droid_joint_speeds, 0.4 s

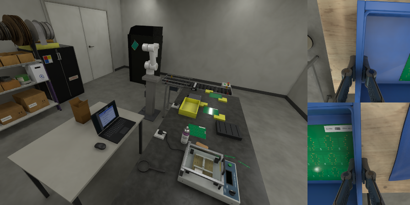R joints 97 34 -92 89 -86 89 -125, 546 -157 958, 0 2 -100, -1 -100 -2, 8. L joints 108 28 -110 85 105 -78 52, 557 136 953, 0 -2 -100, -2 -100 2, 8. Torso joints 328. Base. Camera -253 1054 1706, -80 -32 -52, -40 92 5

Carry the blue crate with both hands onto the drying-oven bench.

[-0.04, 0.00, -0.01, -0.01, -0.03, -0.03, -0.01, 1.00, -0.04, 0.00, -0.01, 0.00, -0.03, 0.03, 0.01, 1.00, 0.000, 0.000, 0.000, 0.000]
